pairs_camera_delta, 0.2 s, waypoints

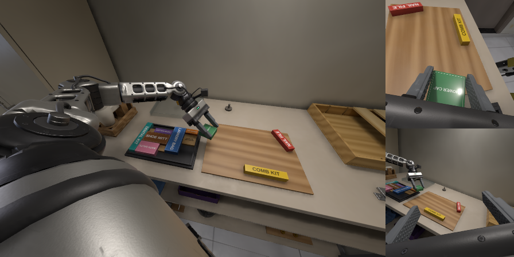R 376 168 33, -19 -63 75, 88 -45 -15, 110. L 79 6 528, 67 73 13, -53 60 -61, 57. Base. Head 42 44. Camera 473, 0 -72 -69

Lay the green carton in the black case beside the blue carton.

R: position x=+0 y=+0 z=+0 | L: position x=-77 y=+36 z=-18 rotation rx=-0.4 ry=-11.3 rz=-11.4 grip=-2 | base forward=+0 left=+0 turn_left=+0.0 | head pan=-0.1 tilt=+0.0
